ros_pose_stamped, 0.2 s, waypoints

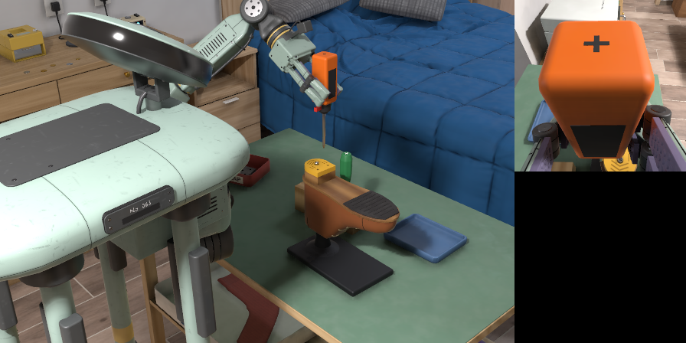R 606 2 397, 3 -83 -56, -100 -4 0, 41. Base. Camera -456 -922 951, 60 65 -47, 72 -69 -4
pose: {position: {x: 0.6055, y: 0.0015, z: 0.3967}, orientation: {x: 0.638, y: -0.612, z: 0.336, w: 0.324}}
gripper: {position: 0.0415}
base: {forward: 0.0000, left: 0.0000, turn_left: 0.000}

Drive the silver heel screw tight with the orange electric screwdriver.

pose: {position: {x: 0.5787, y: -0.0230, z: 0.3977}, orientation: {x: 0.636, y: -0.612, z: 0.337, w: 0.328}}
gripper: {position: 0.0321}
base: {forward: -0.0001, left: -0.0001, turn_left: 0.000}
